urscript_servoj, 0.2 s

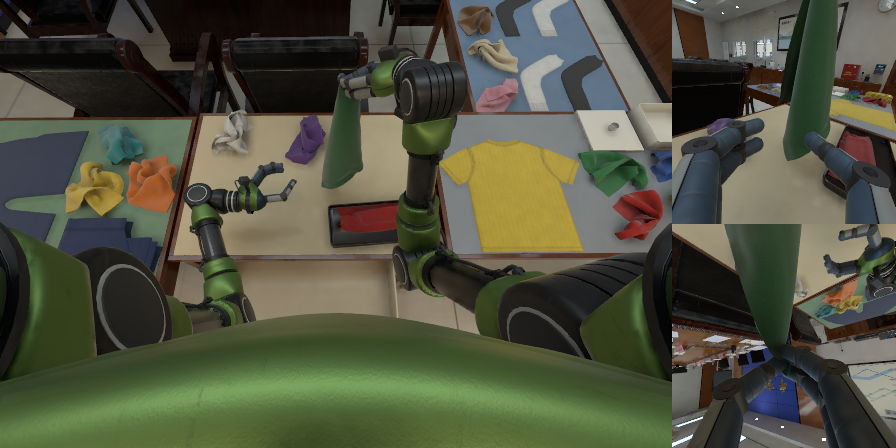R joints -14 17 136 -4 -88 -110, 572 -24 1217, 48 69 -54, -81 58 2, 0, tips 0 -5 146, 12 3 148, -12 3 147. L joints 23 -2 89 84 -113 -2, 507 150 950, 64 -76 -9, -76 -65 0, 44, tips 0 31 145, 12 -30 147, -12 -30 146. Torso joints 659. Base. Head 0 69. Camera 89 1 1638, 36 0 -93, 0 -100 0
servoj([-0.2501, 0.2986, 2.3710, -0.0699, -1.5436, -1.9133]) # right
rq_move(255) # right
set_thumb([0.000, -0.005, 0.146]) # right
set_index([0.012, 0.003, 0.148]) # right
set_middle([-0.012, 0.003, 0.147]) # right
servoj([0.4058, -0.0351, 1.5595, 1.4745, -1.9692, -0.0269]) # left
rq_move(167) # left
set_thumb([0.000, 0.031, 0.145]) # left
set_index([0.012, -0.030, 0.147]) # left
set_middle([-0.012, -0.030, 0.146]) # left
set_torso([0.659])
set_base([0.000, 0.000, 0.0000])
set_head([0.0002, 1.1983])

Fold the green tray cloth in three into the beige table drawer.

servoj([-0.1530, 0.3386, 2.3118, 0.1904, -1.5338, -2.0473]) # right
set_thumb([0.000, 0.010, 0.138]) # right
set_index([0.012, -0.010, 0.141]) # right
set_middle([-0.012, -0.008, 0.142]) # right
set_index([0.012, -0.029, 0.146]) # left
set_middle([-0.012, -0.029, 0.146]) # left
set_base([0.000, 0.000, -0.0001])
